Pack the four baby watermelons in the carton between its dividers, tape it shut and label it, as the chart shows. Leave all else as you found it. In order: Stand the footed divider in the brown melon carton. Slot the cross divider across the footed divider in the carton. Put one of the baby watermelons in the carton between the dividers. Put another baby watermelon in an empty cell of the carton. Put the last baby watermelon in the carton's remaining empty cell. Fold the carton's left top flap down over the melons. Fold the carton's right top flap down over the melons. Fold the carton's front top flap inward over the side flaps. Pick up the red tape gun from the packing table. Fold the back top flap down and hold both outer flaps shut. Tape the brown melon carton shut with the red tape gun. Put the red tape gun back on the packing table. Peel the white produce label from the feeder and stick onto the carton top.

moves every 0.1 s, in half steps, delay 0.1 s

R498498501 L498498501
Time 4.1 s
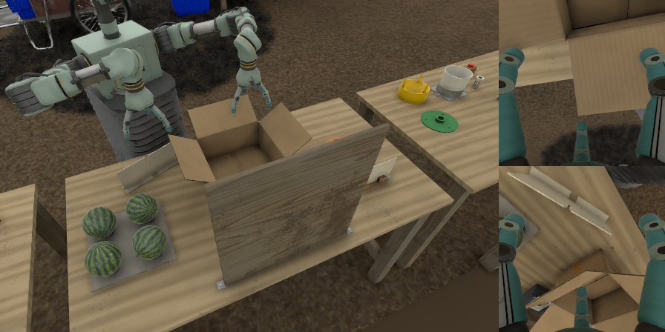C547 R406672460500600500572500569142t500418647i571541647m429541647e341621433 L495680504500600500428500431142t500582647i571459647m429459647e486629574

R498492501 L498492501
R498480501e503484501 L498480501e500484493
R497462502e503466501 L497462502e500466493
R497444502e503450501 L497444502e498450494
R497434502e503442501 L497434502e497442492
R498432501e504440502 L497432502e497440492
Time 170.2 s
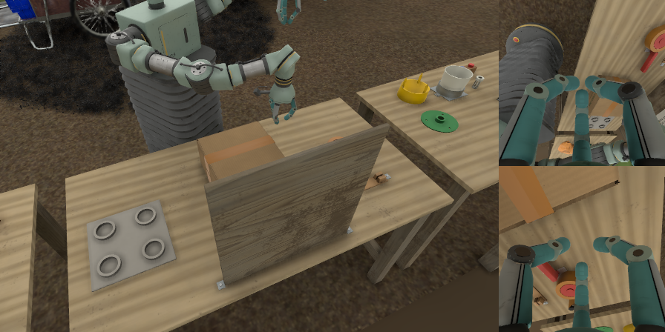C547 R522684484497600502542499591034t500475647i522513647m478512647e454636477 L530629574498598481595496468010t500514646i511494646m489494647e513601646

B481459534
B484465528
B487472523
B490479517
B493486512
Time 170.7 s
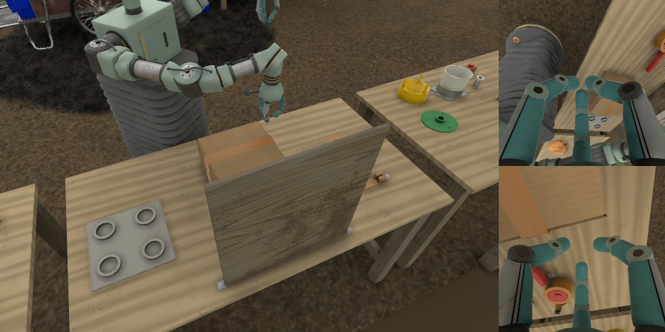C547 R514684486497600502534499594034t500475647i522513647m478512647e448636474 L513629577500598481597496478010t500514646i511494646m489494647e491601647

L499498503 B496493506
hold
hold
hold
hold
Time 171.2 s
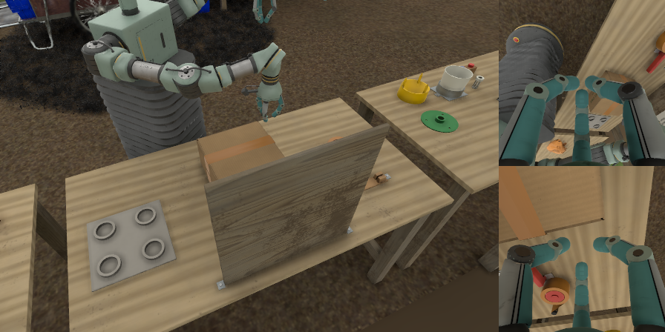C547 R513684487497600502532499595034t500475647i522513647m478512647e446636473 L511630578500598480598496479010t500514646i511494646m489494647e485601647

hold
hold
hold
hold
R489496483506504501500 L500500486501496502500
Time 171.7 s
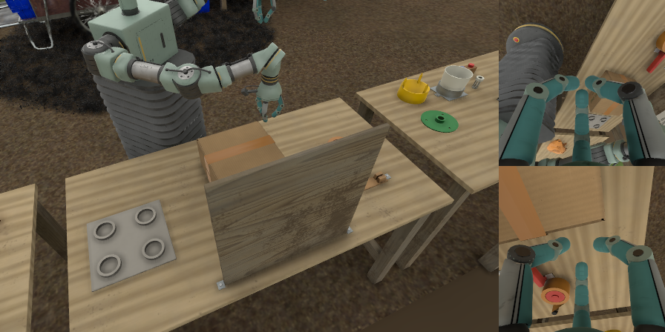C547 R513684487497600502532499595034t500475647i522513647m478512647e446636472 L511629577500598481598496479010t500514646i511494646m489494647e485601647

R479492461513510501500 L502500467505492504500
R462488422526520502500 L505502432509484506500
R448484388537528501500 L510504401512478511500
R438482361547534497500 L513508376516472513500
R430480350550538492500 L515510362517468515500
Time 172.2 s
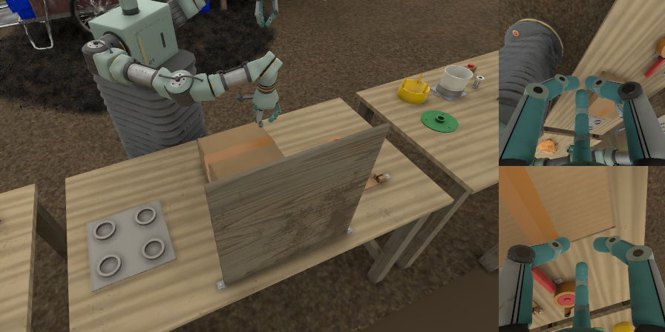C547 R508682475497599516542487590034t500475647i522513647m478512647e441637463 L512630567497599485599501488010t500514646i511494646m489494647e489599638

R424482349552540487500 L516512356516466513500
R421482348550540481500 L516512356516464509500
R418486350547540473500 L516514356513464505500
R416488351544540465500 L513514356513466501500
R416494351541542460500 L513516356509466496500
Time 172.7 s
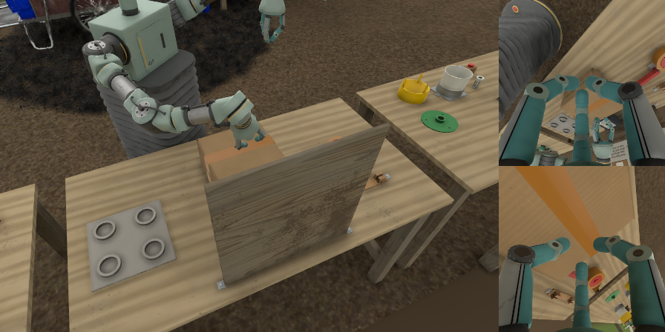C547 R494679446517586547560453565034t500475647i522513647m478512647e420644438 L516633538491599495599509512010t500514646i511494646m489494647e495595607

R418500353536542457500 L512516357506466491500
R420512354531540453500 L511516362505466487500
R426522355525540452500 L510516375503470483500
R431534356521540452500 L506512402503476486500
R436542360516540453500 L505508432501482487500
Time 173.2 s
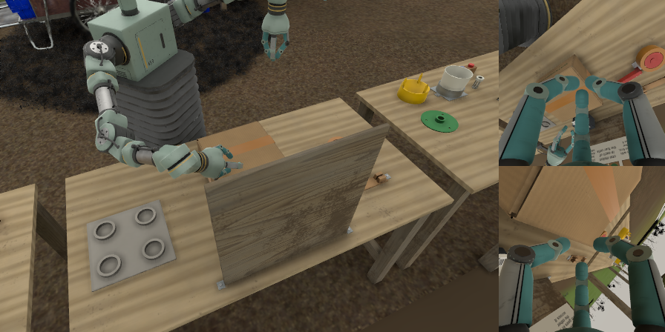C547 R480681416555562555554423533034t500475647i522513647m478512647e392656424 L519637510498600499594502534010t500514646i511494646m489494647e490595575

R441550363513538455500 L504504463
R445552373508536458500
R458546398505530465500 L499500498
R468534428502522474500
R481518462
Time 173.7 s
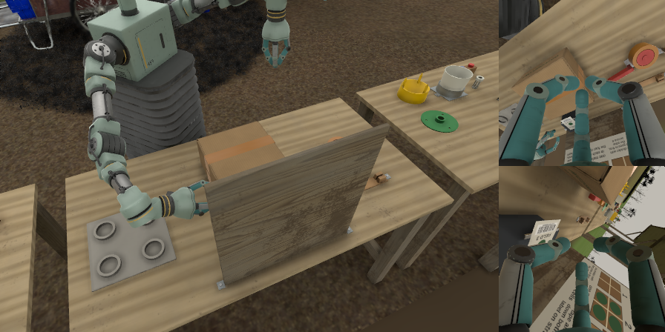C547 R470690389582538543535407516034t500475647i522513647m478512647e383664424 L520638503503600500592498540010t500514646i511494646m489494647e486596564

R490506485
hold
hold
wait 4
L498498508
L500500510
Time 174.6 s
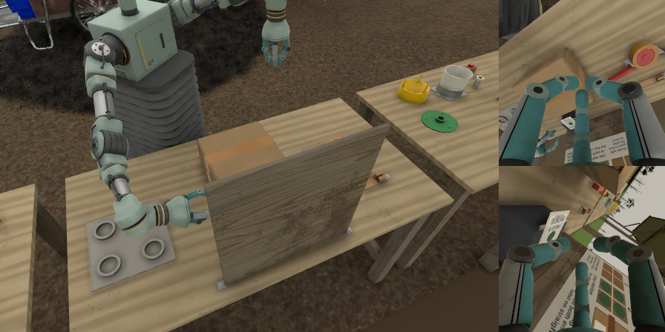C547 R468692385585534540531406514034t500475647i522513647m478512647e385663424 L520638503503600500592498540010t500514646i511494646m489494647e486596564

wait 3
L496498505
hold
hold
R497500507 L496502505
R497512507e508512502 L496516505e498524489
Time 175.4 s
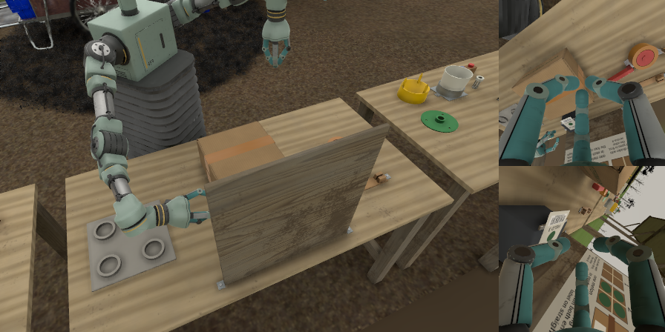C547 R469692385585534540531406514034t500475647i522513647m478512647e385663424 L520638504503600500592498540010t500514646i511494646m489494647e486596565

R497530507e507532500 L498534504e497542488
R497548507e508548502 L498554504e498560489
R498560504e514552503 L498564504e502568492
R498562504e517552503 L498566504e500570493
R499560506e514554503 L496562505e500568493
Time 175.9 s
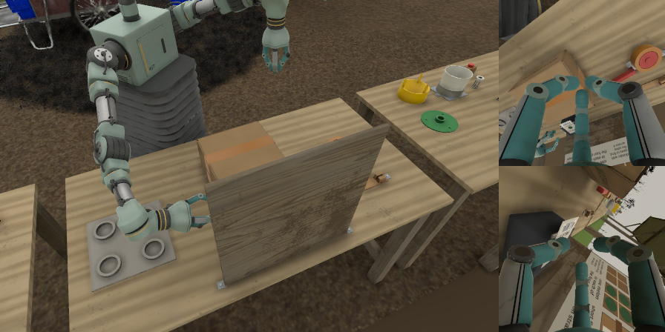C547 R468700385585534540531406514034t500475647i522513647m478512647e385670424 L520645504503600500592498540010t500514646i511494646m489494647e487603565

R497550507e506556501 L496552505e495562489
R497534507e500548500 L496536505e493548486
Re501526502 Le492528484
hold
hold
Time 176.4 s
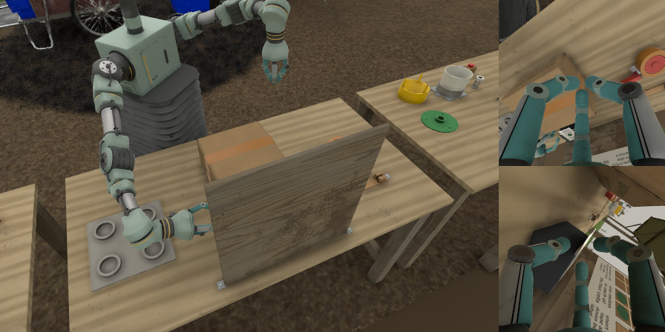C547 R468710385585534540531406514034t500475647i522513647m478512647e385681424 L520655504503600499592498540010t500514646i511494646m489494647e486614565

hold
hold
R502498511
R509496513
R521496520
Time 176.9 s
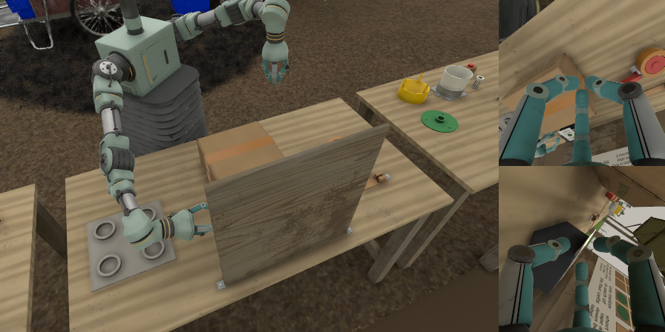C547 R469710385585534540531406514034t500475647i522513647m478512647e385681424 L520655504503600500592498540010t500514646i511494646m489494647e486614565

R531496525
R537498530
R539498529499502498500t500505500i496498500m504498500
R531498525m505497500
R523498520t500505500i496497500
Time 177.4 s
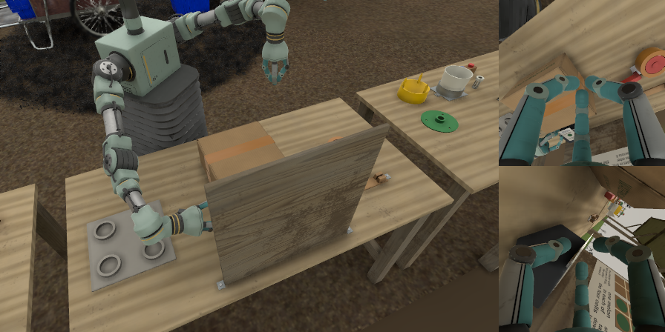C547 R476710389585534539531406514029t500478647i520511647m481511647e387683426 L520656504503600499592498540010t500514646i511494646m489494647e486614565

Rt500505500i495497500m505497500
Rt500505500m505497500
Rt500505500i495498500m505497500
Rt500505500i495497500m505497500
Rt500505500i495497500m505497500
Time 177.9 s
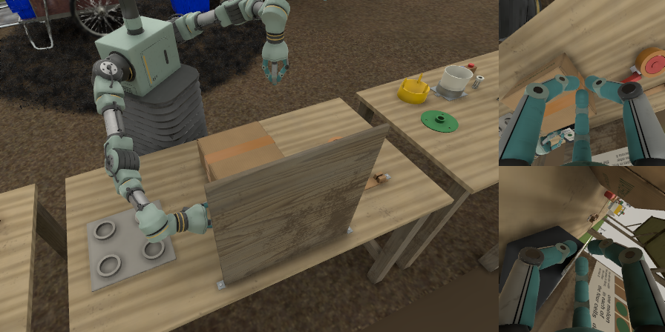C547 R478710390586534539531406514014t500485647i514508647m487507647e388684426 L520656504503600500592498540010t500514646i511494646m489494647e486614565

Rt500505500i495497500m505497500
Rt500505500i495497500m506497500
Rt500505500i495497500m506497500
Rt500506500i495497500m505497499
Rt500503498i496498498m505496497
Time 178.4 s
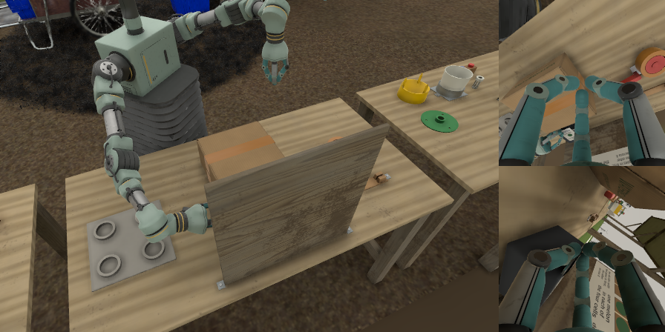C547 R478710390586534539531406514003t500491648i508505648m493505648e388684426 L520655504503600499592498540010t500514646i511494646m489494647e486614565

Rt500507495i490494493m510492492
Rt500512492i485490488m516489488
Rt500514492i484490488m516489488
hold
hold
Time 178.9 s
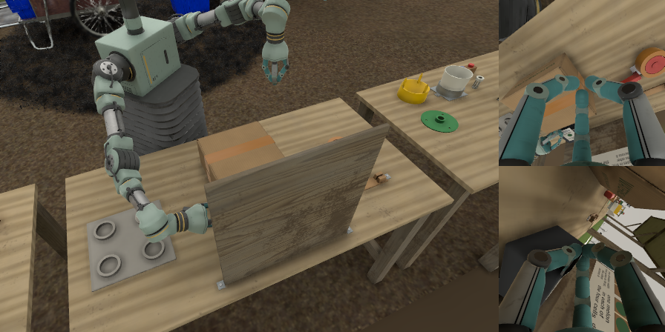C547 R478710391586534539531406514000t500492646i506504646m495504646e388684426 L520656504503600499592498540010t500514646i511494646m489494647e486614565

R496488505t500512493
R496476505m516489489
R497454507
R499434513500502500500
R506418530499506503500
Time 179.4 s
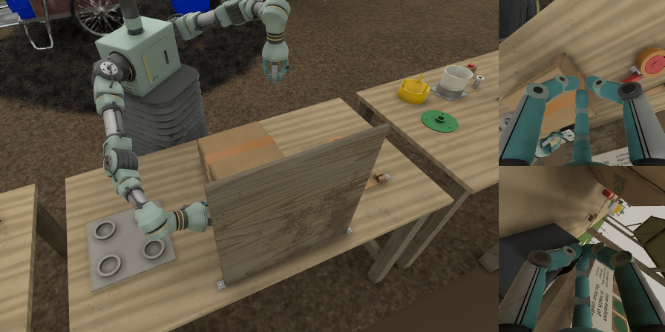C547 R478705391586534539531406514000t500492646i506504646m495504646e385684425 L520656503503600500592498540010t500514646i511494646m489494647e486614565

R515412550499510506500
R527408576500514510500
R535406595500518510500
R540406606501520512500
R542408612501522512500
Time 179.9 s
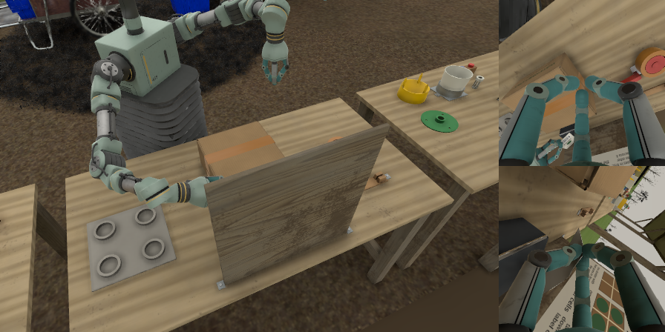C547 R483690402587539531538408512000t500492646i506504646m495504646e376684423 L520656504503600500592498540010t500514646i511494646m489494647e486614565

R540408613501522512500
R540410613501522512500
R537416615500522510500
R536426618501522509500
R534438625501524509500
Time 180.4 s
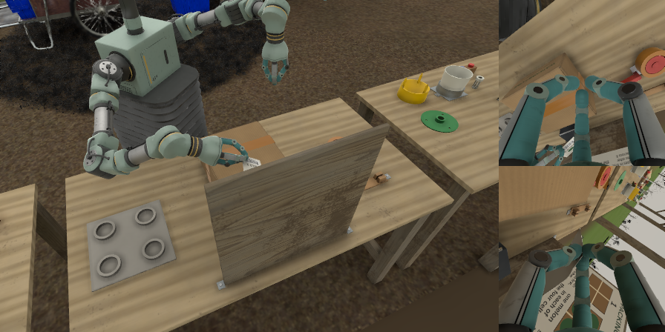C547 R491673423587547517547412506000t500492646i506504646m495504646e376676420 L520656504503600500592498540010t500514646i511494646m489494647e486614565

R531452628503524508500
R530464634502524506500
R528474638502524503500
R526482642502524503500
R524488643501524504500
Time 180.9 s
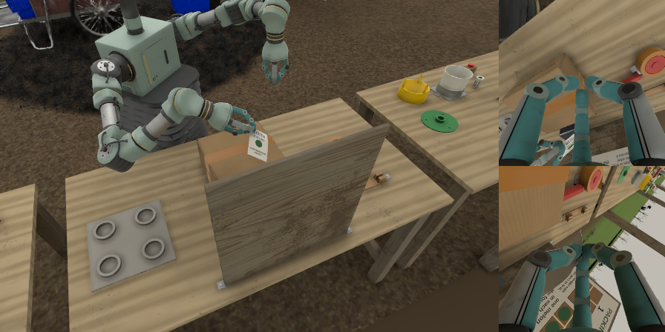C547 R498666449586551504551414497000t500492646i506504646m495504646e389670422 L520656504503600500592498540010t500514646i511494646m489494647e486614565

R525492645499526503500
R525494645500526500500
R529500642501526497500
R532506640498526494500
R536514640496528491500
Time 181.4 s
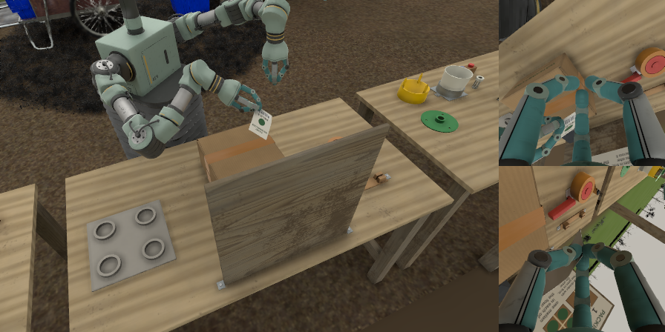C547 R504665476585552489551415488000t500492646i506504646m495504646e412666432 L520656504503600500592498540010t500514646i511494646m489494647e486614565

R540520637494528487500e620514624
R541526636492530484500e611530640
R545530634490530482500e599540650
R542532631489528481500e585542658
R540530623488526482500e568538654
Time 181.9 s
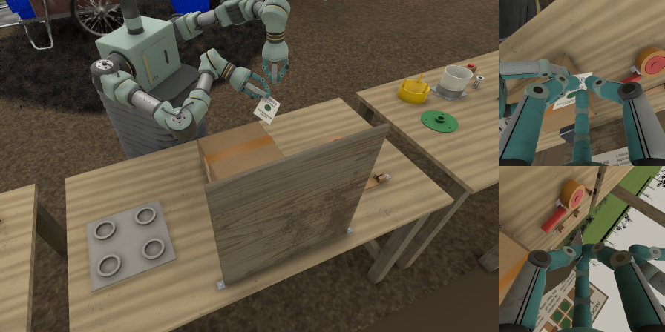C547 R513670503585543470540410484000t500492646i506504646m495504646e436668457 L520656504503600499592498540010t500514646i511494646m489494647e486614565

R531524600490522485500e547528623
R522516572492516488500
R510508539
R502502518
hold
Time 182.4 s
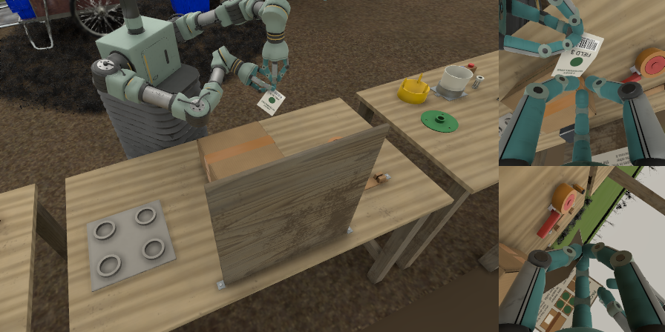C547 R519675519583534457530406485000t500492646i506504646m495504646e446674481 L520656504503600499592498540010t500514646i511494646m489494647e486614565

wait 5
R497498499
hold
R500498500
hold
hold
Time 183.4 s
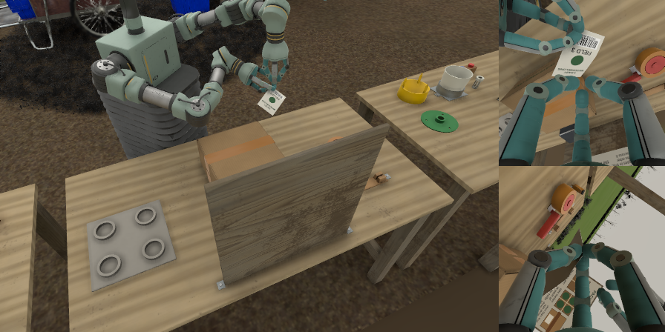C547 R519675519584534457530406485000t500492646i506504646m495504646e446674482 L520656504503600499592498540010t500514646i511494646m489494647e486614565

hold
hold
B500501497
B498506488
B497512476
R495496503 B495518464
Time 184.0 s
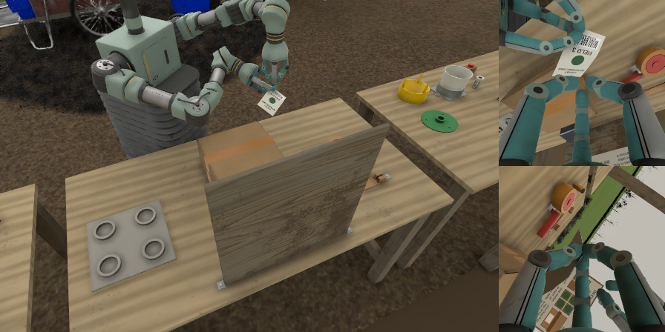C547 R519675518583534456530406484000t500492646i506504646m495504646e445674482 L520656503503600499592498539010t500514646i511494646m489494647e486614564

B494523453
B493528442
B492532434
B492535429
B492537425
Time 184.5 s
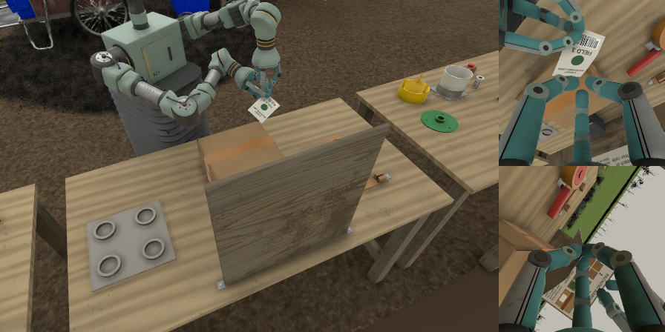C547 R511675504572534439526406478000t500492646i506504646m495504646e430674485 L508656489502600499598498518010t500514646i511494646m489494647e490614555

B491538423
B491537424
B492535427
B492533432
B493530439
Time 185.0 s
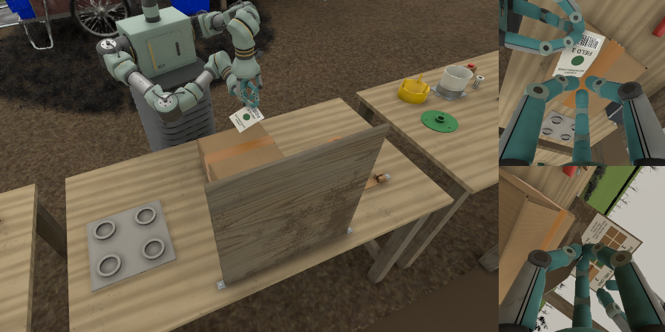C547 R498675490554534423519406472000t500492646i506504646m495504646e416674490 L492655476502600498600498493010t500514646i511494646m489494647e490614545

B494525448
B495520458
B496515470
B498509483
hold
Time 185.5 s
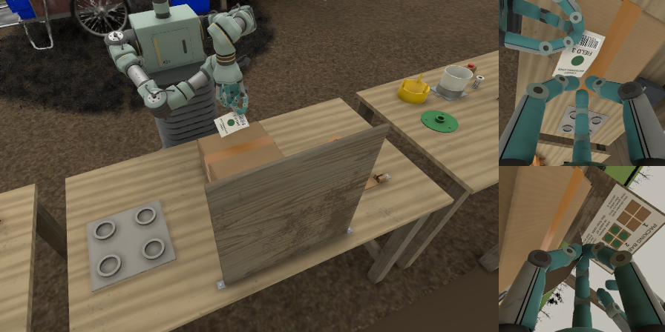C547 R487675481539534414514406469000t500492646i506504646m495504646e406674497 L478656469502600498597498474010t500514646i511494646m489494647e489614537

hold
hold
hold
hold
R498504504 L495510503
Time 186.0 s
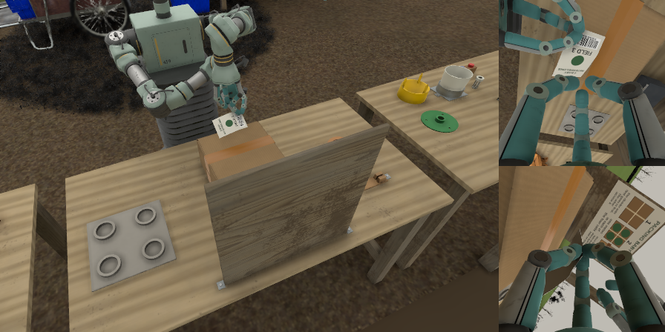C547 R486675481538534414514406469000t500492646i506504646m495504646e406674497 L478656468502600498596498474010t500514646i511494646m489494647e489614537

R497516502 L489528502
R496536501500502500500 L480562499
R496552501 L474588498
R494562502500504500500e489524502 L469612497
R494564502 L466620496
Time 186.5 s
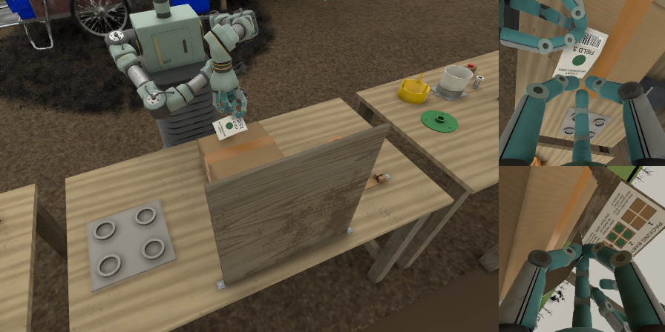C547 R486681481538534414514406469000t500492646i506504646m495504646e405678498 L475666468502600498596498474010t500514646i511494646m489494647e493622536

R494552502 L467620498
R495536503 L468610500
R497518502 L476592500
R497506502 L486572500
L491550501
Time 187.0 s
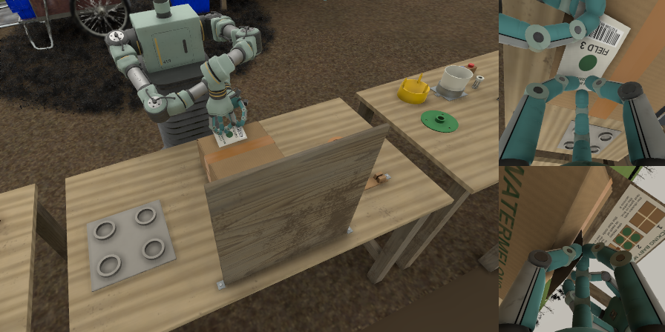C547 R486690481537534413513406469000t500492646i506504646m495504646e404681499 L470688467502600498596498474010t500514646i511494646m489494647e496635533

L497534502
L504518507
L513508508
L521506513
R498498501 L529504514i501500501
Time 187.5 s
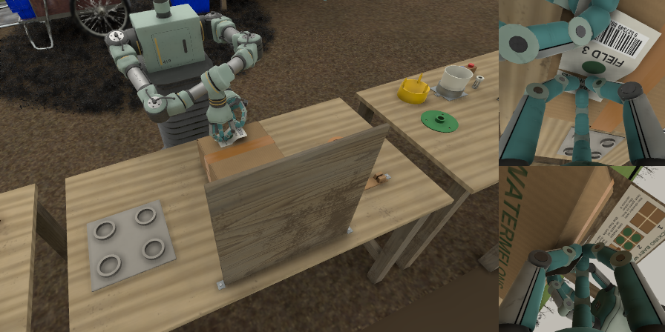C547 R486690481537534413513406469000t500492646i506504646m495504646e404681498 L470694467502600497596498474009t500514646i510494646m489494646e497638533

R497498499 L534504518
L534504518t500503502i502500501
R494498499 L523504513t500505503m499499500
R493498497500502500500 L513506508t500509505i504501501
R493498497 L503506505t500511506i505502501
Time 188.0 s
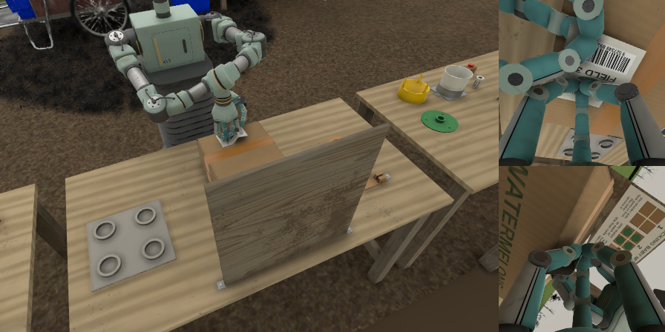C547 R485690481537534413513406469000t500492646i507503646m496505646e404681498 L474693469501600497596498473004t500506642i509492646m489494647e501638536

L499506503t500513506
Rt500512494 Lt500514507
L502508503t500515507i505501502
Lt500515507i505501502
Lt500516507
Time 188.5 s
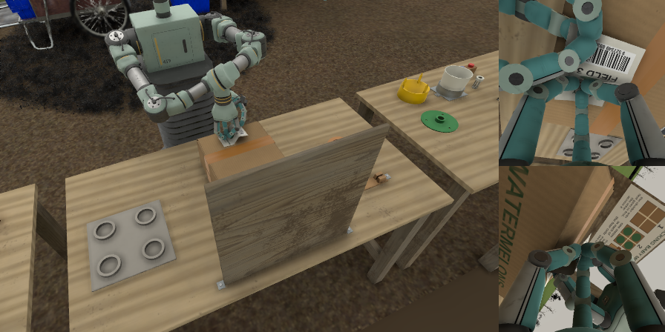C547 R485690481536534413513406469000t500492646i507502646m496505646e404682499 L474693469502600497596498473006t500508644i511494646m489493646e501638536

Lt500516506i503500501
Lt500516506i501500500
Lt500514505i499499500
R500498500500502500500 L503508505t500510503
R502498499500504500500 Lt500508502i498499499
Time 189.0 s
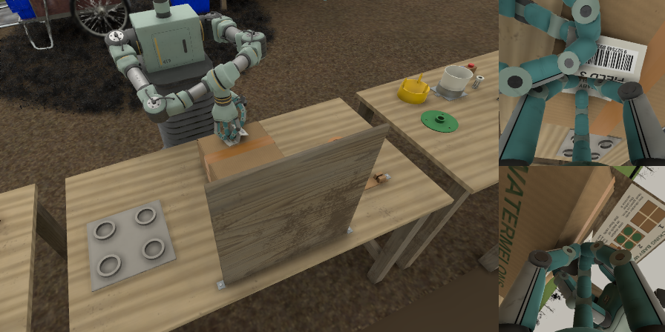C547 R485690481536534413513406469000t500492646i507501646m498506646e403682498 L474693469502600497596497473014t500517649i513494647m489493646e501638536

R504498499502508499500 L503510505t500507502
R507498500502510499500 Lt500506502
R509498499500510500500 Lt500505502
R507496500500508500500t500506497i491497495m507494495 Lt500504501
R504494499t500499500i499500500m501500500 Lt500503501
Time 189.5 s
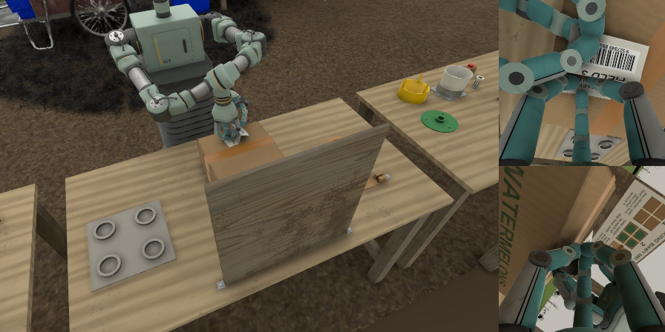C547 R486690480532534411511406468000t500492646i507501646m498506646e407683501 L474693469502600497596497473013t500517648i511494646m489493646e501638536

R503490501t500498500i501501500m499501500
R503490501500502500500t500497500i502501500m498501500 Lt500502501
R505492504t500497500i503502500m497502500
R507494507t500495500i504503500m493503500 Lt500501501
R508496509t500494500i503504500m493501500 Lt500496499i496502498m504503498
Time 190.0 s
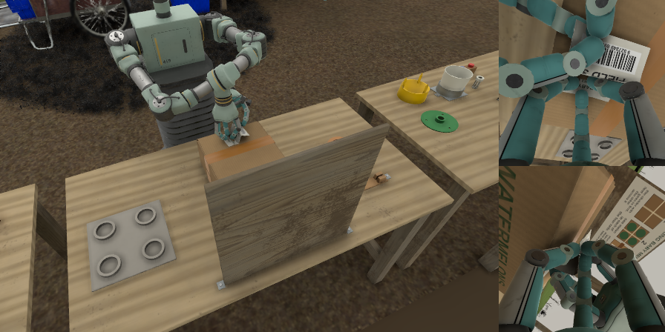C547 R487689480530534411511406468004t500489647i510502646m495508646e408683502 L475693469502600497596497474012t500516647i511494646m489493646e501638536

R509498510t500495500i502504500m494500500e511488502 Lt500490495i490506494m510506494
R511498512t500496500m496499500 Lt500486493i485509491m516509491
R513496515 Lt500500501i503498502m497498502
R516496516t500499500 Lt500505503
R520496518t500501500 Lt500506504
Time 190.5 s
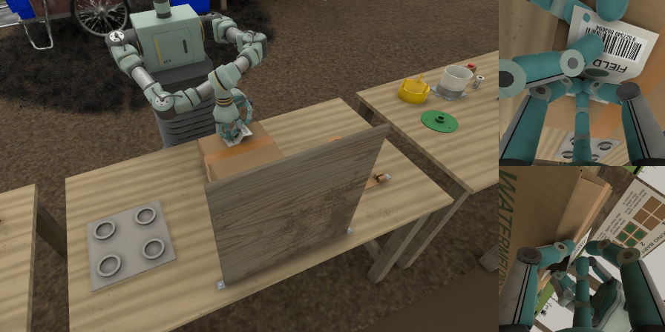C547 R489689482530534411511406468016t500482647i513507646m488508646e411682504 L475694469502600497596497474000t500509644i506497643m494497644e501638536

R520498518 Li504497502
R516498516 L498504501t500506503i504497502m496497502
R513496515t500504498 Li504498502
R510496515t500506498 Li503498502m496498502
Lt500505503
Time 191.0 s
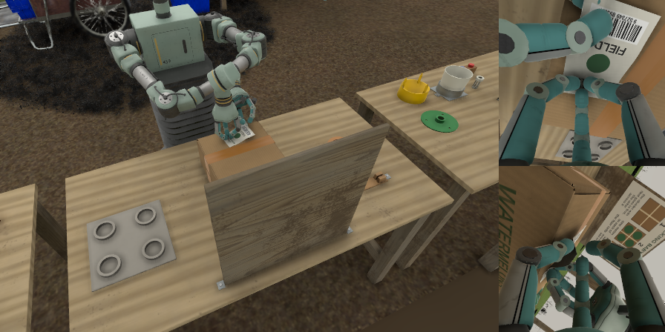C547 R492689483529534410511406468017t500479648i513507646m487508646e414681506 L474694469502600498596497474007t500512646i510495646m490494646e501638536

Rt500507497 Lt500506503i503497503
Lm496498502
Rt500506497 Li503496502
Rt500506497 Lt500506502i503496502
R499498503500500500500t500506498
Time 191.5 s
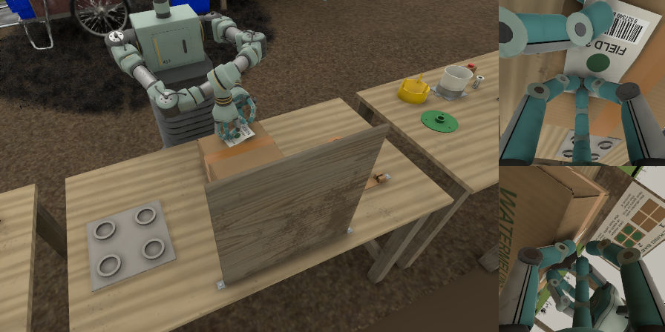C547 R493689484529534410511406468015t500483647i513507646m487508646e414681506 L474693469502600497596498474009t500512647i511495646m489493647e501638536

hold
R498498501 Li504496502
Li504496502
Rt500494501i503503500m496502500
R501498504 Lt500504501m498500501
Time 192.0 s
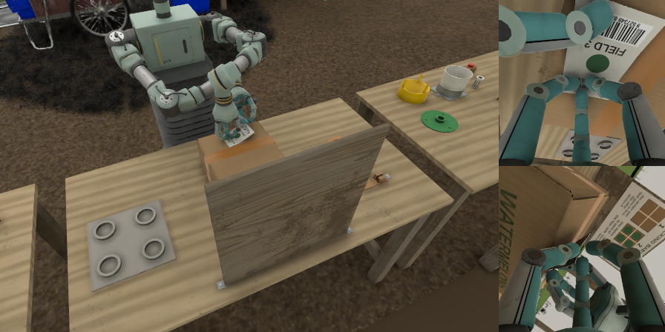C547 R493689484529534410511406468011t500488645i513507646m487508646e414681507 L475693469502600497596498474011t500514647i510493646m488493647e501638536

R504496509502498499500t500494501 L499510503i504497502
R505496511t500497501 Lt500503501
R506496508 L499512503
R504498507 Lt500502501
R505498504 Lt500501501i505497502m499501501
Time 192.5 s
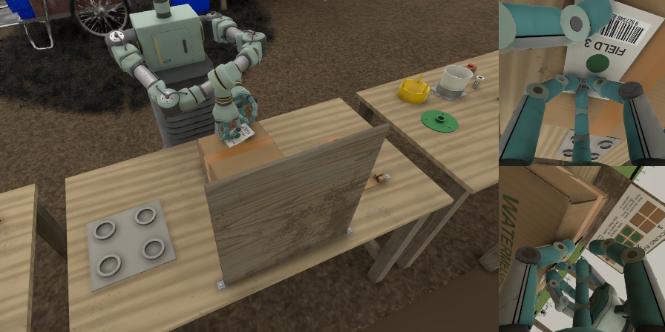C547 R494689485530534411511406468022t500481647i516510646m484510646e415681507 L475693469502600497596498474012t500515647i511493646m488493647e501638536

R505498504
R503498505
R503498505 Lt500500501
L499512503
hold
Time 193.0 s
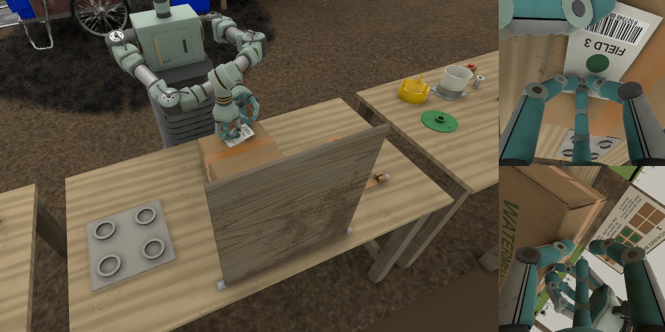C547 R495689486530534411511406468022t500481647i516510646m484510646e416681508 L475693469502600497596498474012t500515647i512493646m488493647e501638536

Lt500499500i504498502m499502500
hold
Li504499502
Lt500500499
Li503500502
